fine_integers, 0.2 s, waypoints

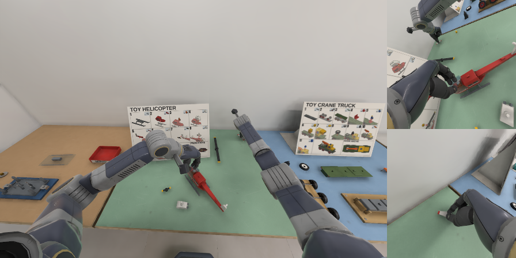R 752 -287 22, 28 12 -95, 38 -93 0, 0, tips 15 40 124, 17 52 126, 6 44 69, -10 41 61, -21 40 55. L 449 28 102, 0 0 -100, -63 78 0, 6, tips 15 -36 124, 24 -57 126, 6 -58 125, -10 -40 66, -21 -39 60. Base. Camera 120 4 600, 76 4 -64, 5 -100 0
75242,-28679,2246,-29880,-5841,-4636,0,1498,3964,12431,1679,5212,12563,615,4365,6860,-956,4090,6079,-2149,4000,5532,44944,2768,10222,10438,-29586,27,630,1461,-3621,12449,2376,-5736,12574,613,-5768,12502,-982,-4049,6582,-2147,-3895,5975,0,0,0

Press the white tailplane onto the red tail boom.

75242,-28679,2446,-29858,-5819,-4715,46,1530,4464,12275,1678,4753,12357,613,4365,6945,-967,4030,6124,-2127,4002,5533,44944,2794,10261,10439,-29587,26,668,1467,-3598,12454,2377,-5753,12580,616,-5786,12510,-983,-4049,6587,-2107,-3931,5989,-41,-23,5
